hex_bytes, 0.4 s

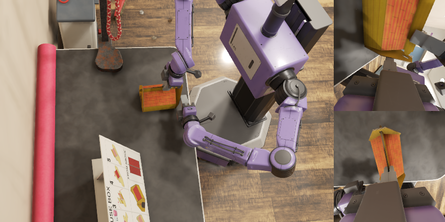R 155 1538 799, -20 98 -4, -17 1 99, 3. L 230 1583 772, -15 34 93, -5 -94 33, 0. Base. Camera 1654, 9 91 41, 99 -10 0

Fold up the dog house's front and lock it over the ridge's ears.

800800800800800800FEB8698067FE800800800FFF800800800
